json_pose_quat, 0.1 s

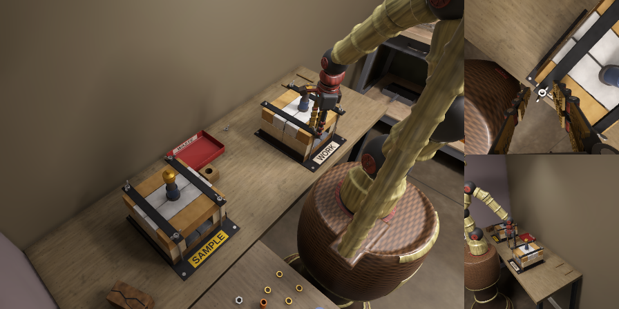R 318 -118 182, 0 0 -100, 74 -67 0, 46. Base. Camera -110 685 981, 50 -45 -74, -67 -74 0
{"arm": {"position": [0.318, -0.118, 0.182], "rotation": [0.000, -0.915, -0.403, -0.002], "gripper": 0.046}, "base": [0.000, 0.000, 0.000]}

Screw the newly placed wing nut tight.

{"arm": {"rotation": [0.001, -0.771, -0.637, -0.001]}}
